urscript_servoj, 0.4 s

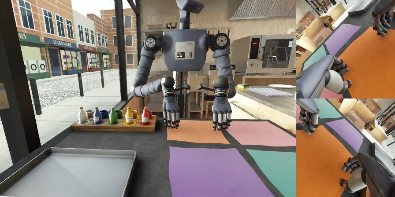R joints 14 18 -39 111 3 -79 35, 478 -81 24, 0 0 -100, 99 14 0, 25, tips 15 28 124, 23 67 126, 4 68 126, -12 68 122, -28 70 110. L joints 7 13 -24 112 7 -76 15, 487 114 25, 0 -1 -100, -97 23 0, 24, tips 15 -28 124, 22 -67 126, 3 -68 126, -13 -67 123, -28 -69 110. Torso joints 788. Base. Camera 1192 -116 325, -97 -12 -23, -12 99 -2
servoj([0.2424, 0.3215, -0.6792, 1.9420, 0.0515, -1.3770, 0.6168]) # right
rq_move(189) # right
set_thumb([0.015, 0.028, 0.124]) # right
set_index([0.023, 0.067, 0.126]) # right
set_middle([0.004, 0.068, 0.126]) # right
set_ring([-0.012, 0.068, 0.122]) # right
set_little([-0.028, 0.070, 0.110]) # right
servoj([0.1236, 0.2253, -0.4111, 1.9477, 0.1167, -1.3300, 0.2566]) # left
rq_move(190) # left
set_thumb([0.015, -0.028, 0.124]) # left
set_index([0.022, -0.067, 0.126]) # left
set_middle([0.003, -0.068, 0.126]) # left
set_ring([-0.013, -0.067, 0.123]) # left
set_little([-0.028, -0.069, 0.110]) # left
set_torso([0.788])
set_base([0.000, 0.000, 0.0000])

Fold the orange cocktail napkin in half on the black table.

rq_move(130) # right
set_thumb([0.014, 0.015, 0.124]) # right
set_index([0.021, 0.078, 0.125]) # right
set_middle([0.004, 0.078, 0.125]) # right
set_ring([-0.012, 0.078, 0.121]) # right
set_little([-0.028, 0.080, 0.109]) # right
rq_move(132) # left
set_thumb([0.015, -0.016, 0.124]) # left
set_index([0.021, -0.077, 0.125]) # left
set_middle([0.004, -0.077, 0.125]) # left
set_ring([-0.013, -0.078, 0.121]) # left
set_little([-0.028, -0.081, 0.109]) # left
